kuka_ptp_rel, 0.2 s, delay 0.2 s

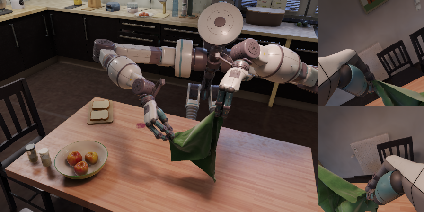R joints -24 112 60 115 67 -29 100, 798 -222 264, 26 72 -64, 95 -31 3, 0, tips 21 49 154, 30 62 155, 7 60 154. L joints 137 29 -72 96 63 -76 53, 845 -38 424, 25 -14 -96, -93 25 -28, 0, tips 21 -52 154, 31 -65 155, 5 -62 155. Torso joints 287. Camera 1660 -188 937, -85 -8 -53, -11 99 2

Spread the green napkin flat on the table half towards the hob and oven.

R: PTP_REL {A1 -5.79, A2 1.43, A3 3.51, A4 -0.85, A5 -6.86, A6 2.14, A7 6.94}
R: GRIP(0.4)
L: PTP_REL {A1 1.08, A2 -0.36, A3 -0.71, A4 -0.12, A5 -0.74, A6 -0.31, A7 -0.19}
